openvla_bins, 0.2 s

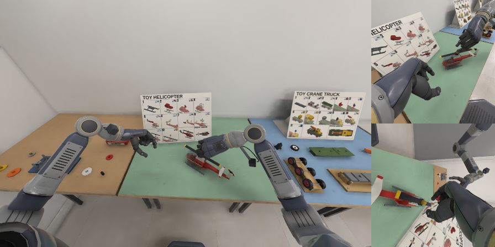R 78 125 574, -35 19 92, -85 34 -40, 17, tips 15 24 124, 15 69 125, 6 44 74, -10 40 66, -21 39 59. L -156 116 539, 44 83 35, -56 56 -62, 23, tips 16 -20 124, 15 -74 125, 7 -43 74, -10 -40 66, -21 -39 59. Base. Camera 601, 0 -77 -64

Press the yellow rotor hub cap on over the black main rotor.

128 131 131 128 128 128 46 128 128 128 128 128 128 128 128 128 128 128 128 128 128 128 128 128 128 128 128 128 62 128 128 128 128 128 128 128 128 128 128 128 128 128 128 128 128 128 128
